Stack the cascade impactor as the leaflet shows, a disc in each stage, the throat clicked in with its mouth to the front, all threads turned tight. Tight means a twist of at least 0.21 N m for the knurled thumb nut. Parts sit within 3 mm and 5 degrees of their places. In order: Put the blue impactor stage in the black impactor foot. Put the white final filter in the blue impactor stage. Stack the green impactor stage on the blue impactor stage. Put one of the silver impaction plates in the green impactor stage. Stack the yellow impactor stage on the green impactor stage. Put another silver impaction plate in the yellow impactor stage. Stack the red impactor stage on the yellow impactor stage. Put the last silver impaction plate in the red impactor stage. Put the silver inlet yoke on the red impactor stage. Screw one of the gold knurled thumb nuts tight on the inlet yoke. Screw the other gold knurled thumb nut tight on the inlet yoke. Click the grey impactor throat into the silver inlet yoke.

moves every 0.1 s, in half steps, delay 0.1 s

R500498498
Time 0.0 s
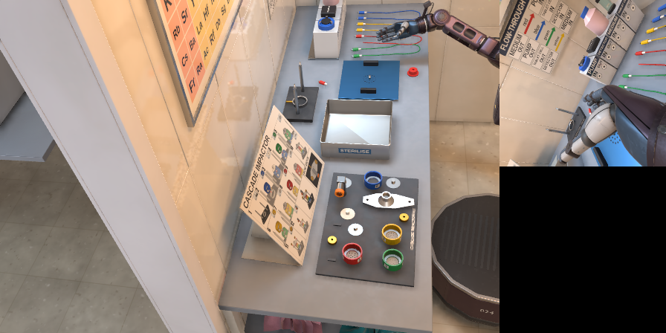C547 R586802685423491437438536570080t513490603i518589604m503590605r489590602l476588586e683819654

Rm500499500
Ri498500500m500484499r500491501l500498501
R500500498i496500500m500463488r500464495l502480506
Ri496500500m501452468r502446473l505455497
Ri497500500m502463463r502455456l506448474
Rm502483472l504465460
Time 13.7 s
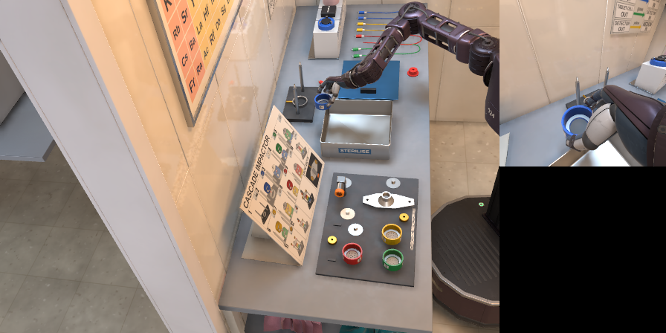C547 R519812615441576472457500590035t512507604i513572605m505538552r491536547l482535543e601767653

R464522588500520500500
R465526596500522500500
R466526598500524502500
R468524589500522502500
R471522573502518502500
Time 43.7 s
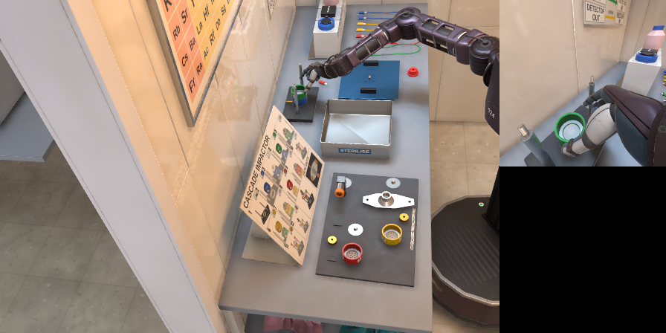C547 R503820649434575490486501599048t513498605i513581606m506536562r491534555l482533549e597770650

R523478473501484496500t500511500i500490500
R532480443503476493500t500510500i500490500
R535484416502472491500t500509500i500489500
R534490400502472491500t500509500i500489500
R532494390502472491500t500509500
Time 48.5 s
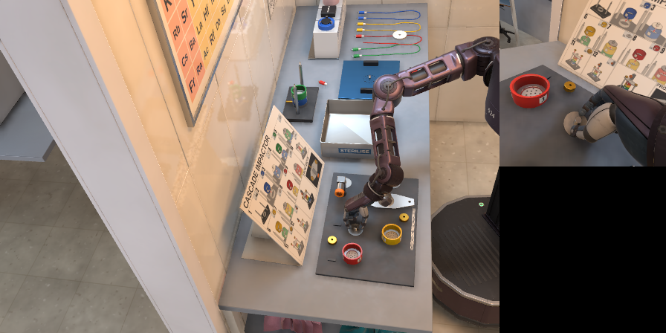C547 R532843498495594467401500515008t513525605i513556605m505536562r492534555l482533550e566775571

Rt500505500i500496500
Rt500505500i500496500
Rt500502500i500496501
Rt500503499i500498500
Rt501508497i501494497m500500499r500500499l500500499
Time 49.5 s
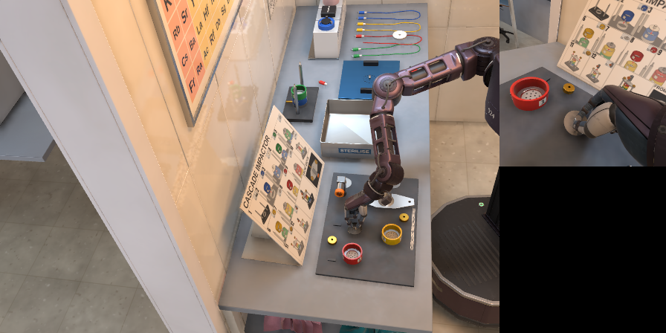C547 R532840498495594466401501517000t513532604i513550605m506536559r492534553l483533548e566773572

R504418562502506500500t501513495i502487495m500500497r500500498l500500498
R501426583500506500500t501514495r500500498l500500498
R500440598500506500500m500500497r500500498e500454596
R498452606502506500500r500500498l500500498e507464602
R494464611502508498500m500500498r500501498e514474605
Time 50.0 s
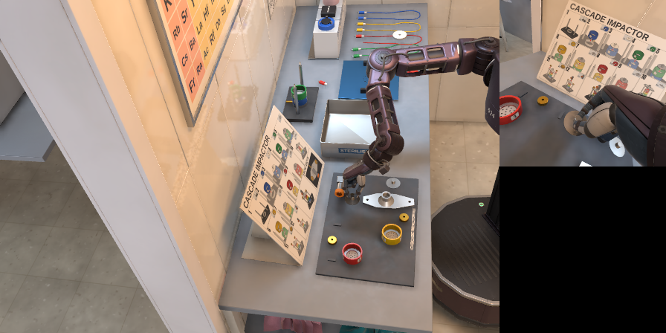C547 R532822512492594466403499522000t513532604i513550605m506537556r492534550l482533545e564760589

R491470614500512498500e521478600
R491480614500516500500
R489484614502518500500t502513495m500501499r500501499l500501499
R487488612502520500500
R487492612502522500500e538500580
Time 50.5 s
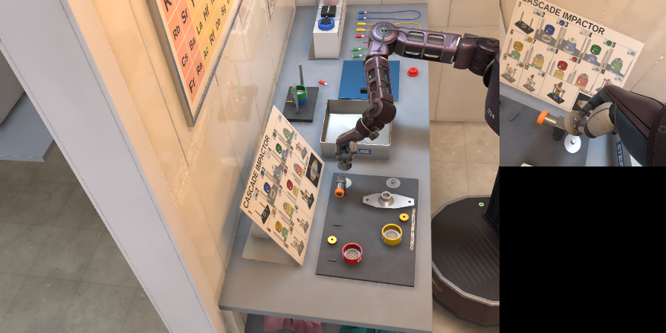C547 R530814544488594467406500534000t513532604i513550605m506537553r492535548l482533544e570756615

R485494615500524500500e543496579
R483496613500524500500
R481498614500526500500
R480500612502526500500
R478500612502526500500
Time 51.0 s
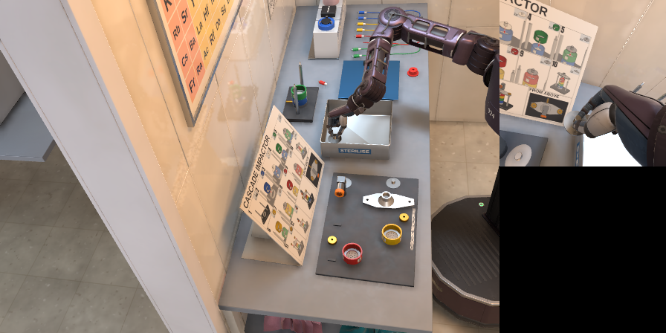C547 R525813570483594470413500550000t513532604i513550605m506538553r492535547l482534543e580757634

R478500610502526500500e541510545
R476500612500528500500e540504539
R476500612500528500500
R474502611500528500500
R472500609502528500500
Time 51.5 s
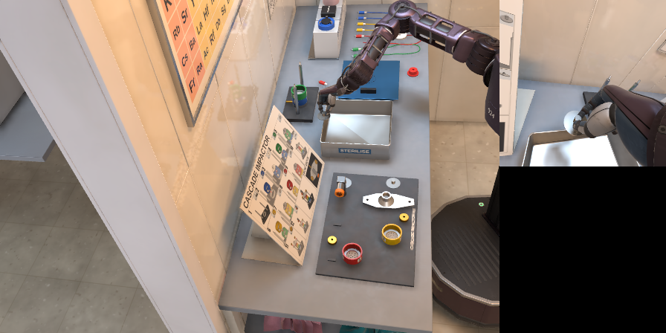C547 R518814602476594475429501571000t513532604i513550605m506538553r492535547l482534543e591759645

R472500609502526502500
R470500609502526502500
R470500609500526502500
R465502606500528500500e495496495
R463504596500526500500
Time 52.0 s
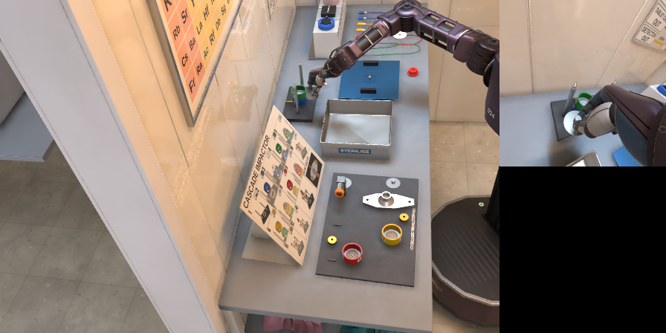C547 R510814631471594481447501585000t513532604i513550605m506538553r492535547l482534543e595762649

R462508580502526502500
R468514557502524502500
R475520527502518502500
R483518505500512500500
R491508498
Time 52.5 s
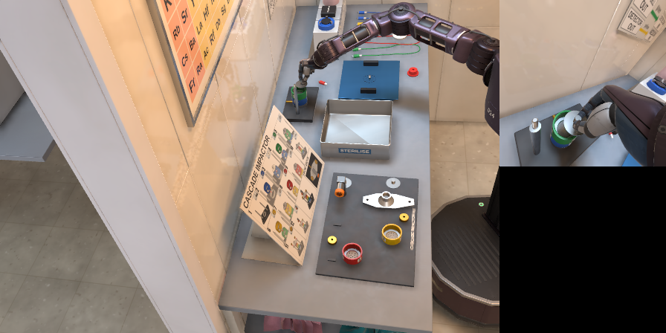C547 R501817649468594488466501594000t513532604i513550605m506538553r492535547l482534543e589762644

hold
R502498498502500502500
R504498497
hold
hold
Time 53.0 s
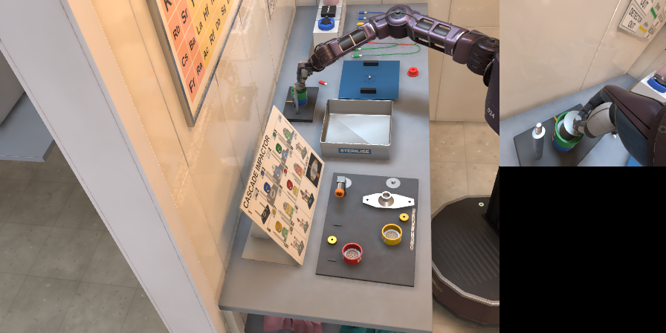C547 R500819649468594489468500595000t513532604i513550605m506538553r492535547l482534543e588762643

R497506494
R492516491
R495522493
R499524496
R502524500498500500500
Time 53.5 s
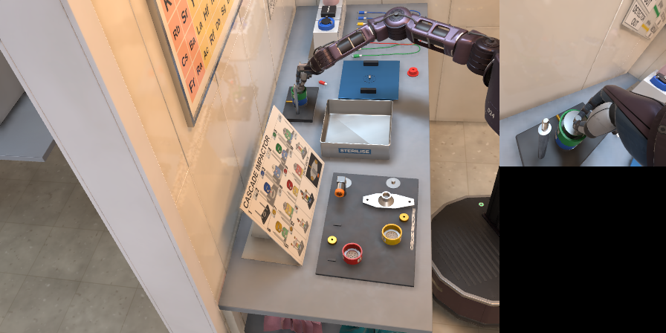C547 R499822648468594489468500595000t513532604i513550605m506538553r492535547l482534543e586763641

R502524500
R502520498
R502514498
R502506498
hold
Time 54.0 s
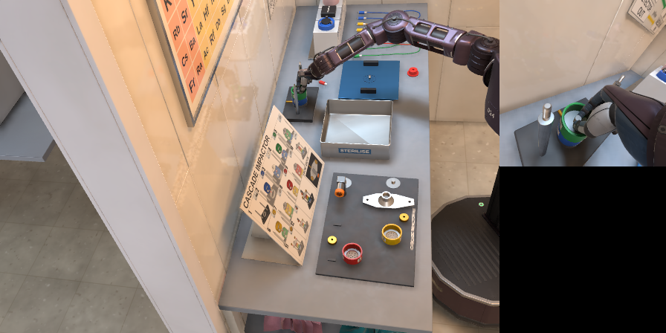C547 R499828648468594488468501595000t513532604i513550605m506538553r492535547l482534543e585765640

hold
Rt501510497i502489496l500501500
R502500498500502500500t500503499i500496499
R502494498t500499500i500501500l500499500
R502486500t500497500i500503500l500499500
R504472501i500503500
R506464501
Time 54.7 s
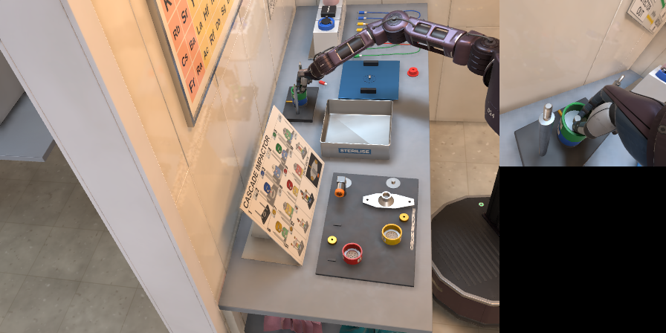C547 R499827648467594488469501595002t513530604i513552605m506538553r492535547l482534543e585765640

R508462500t500497500i499500500m500499504r500500501l500500501e507482507
R508466500t500497500m500499506r500499505l501499504
R504478499t500497500m500499507
Ri500500501r500499503
Ri500501500m499500504r500500502l500501503
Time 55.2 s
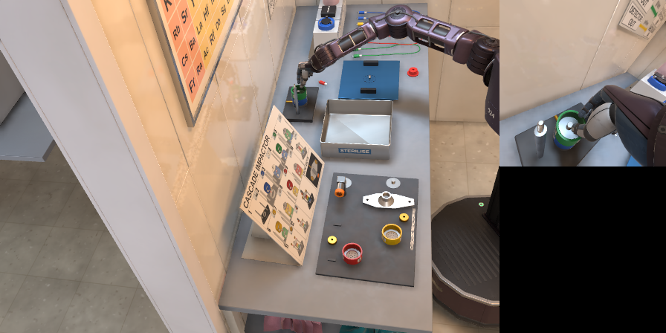C547 R500819649467594488469501595006t513526604i513553605m506536558r492534551l482533546e587762642

Rl500500503
Rr500500502
R504492497500496500500t500488500i500511500
R509484492500490502500t500476500i500523500r500500502l500500501
R518478474499484504500t500474500i500525500
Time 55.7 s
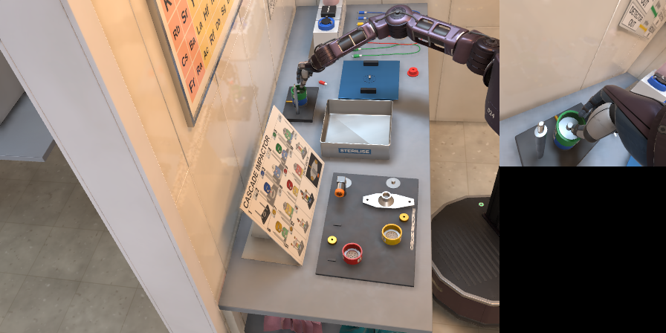C547 R500819648468594488468501595010t513524604i513556605m505536562r492534554l482533550e587762643

R528480446498476509500
R534484420496472509500
R540490401496472509500
R541496393495472507500r500499500
R542500390495474505500
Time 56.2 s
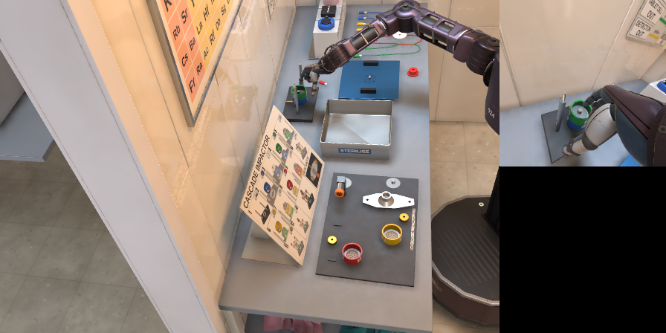C547 R506815634465591480450500587048t513498604i513580605m505536562r492534555l482533550e595762649

R540502391495474505500e500498498
R540504389495474505500e493496495
R540504387495474505500e486494488
R540506387494474503500
R538504389494474503500
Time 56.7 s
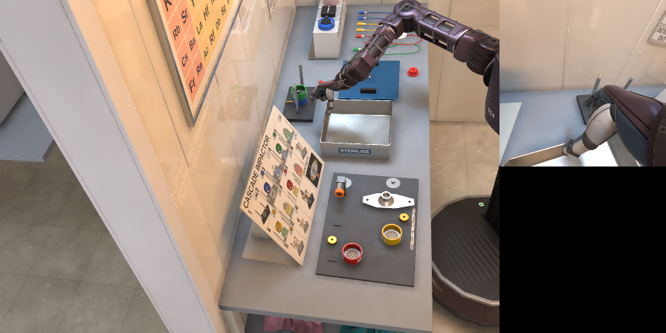C547 R517815606466589469432500573048t513498604i513580605m505536562r492533555l482533550e595761649

R538506391494474503500
R540506391494476503500
R540506391494476503500e460494461
R538508391494476503500
R538508391494476503500
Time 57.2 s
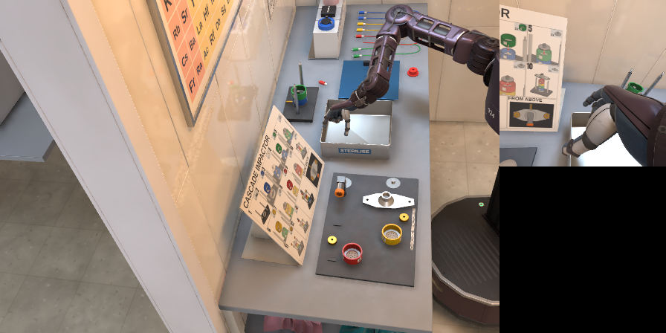C547 R527817577471586458418500557048t513498604i513580605m505536562r492533555l482533550e586761641

R540510391494476503500
R541508393494478503500e456506437
R540508391494478503500e455502433
R542508390494480503500e457510425
R543510392494480501500e461516424
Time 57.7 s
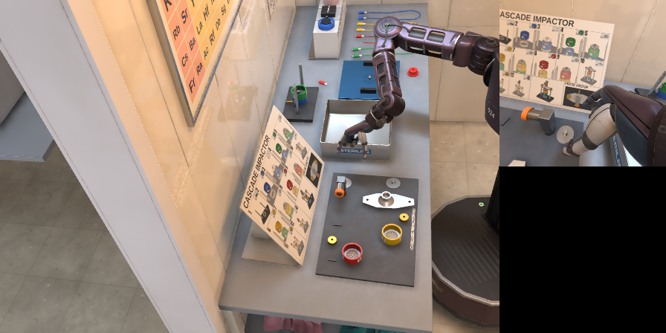C547 R537819550478583449408500539048t513498604i513580605m505536562r492533555l482533550e575762626

R543510392494480501500e465516421
R543508394493482503500
R545512394493482503500e476524415
R545514394492482501500e481524412
R545516392492482501500e487526409
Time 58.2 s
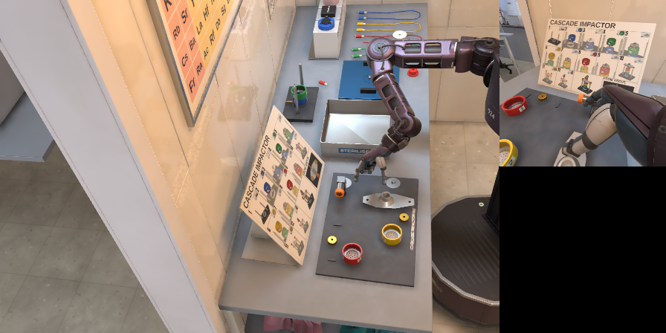C547 R547821525485580442403500525048t513498604i513580605m505536562r492533555l482533550e566767605

R542518398492482501500e493526418
R536520410490480502500e498526435
R528522432492480501500
R517522458494484501500
R506516478496488501500
